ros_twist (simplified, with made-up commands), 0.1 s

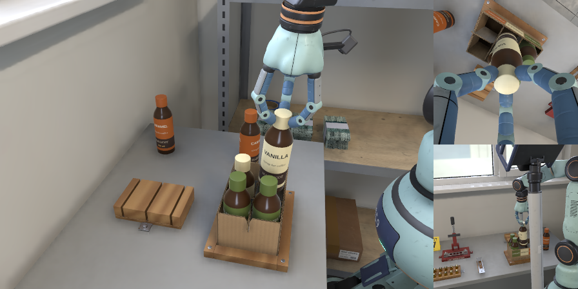R 310 101 1122, 6 -9 -99, 8 99 -8, 24, tips 0 -18 146, 17 11 146, -18 11 146. Base. Camera 336 640 1399, 14 -83 -54, -99 -16 -1

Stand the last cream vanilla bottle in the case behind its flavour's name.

twist: {linear: {x: 0.000, y: -0.002, z: -0.041}, angular: {x: 0.00, y: 0.00, z: 0.00}}
gripper: {position: 0.009}
thumb: {thumb_x: 0.000, thumb_y: 0.000, thumb_z: 0.000}
index: {index_x: 0.000, index_y: 0.000, index_z: 0.000}
middle: {middle_x: 0.000, middle_y: 0.000, middle_z: 0.000}
cmd_vel: {linear: {x: 0.000, y: 0.000}, angular: {z: 0.00}}
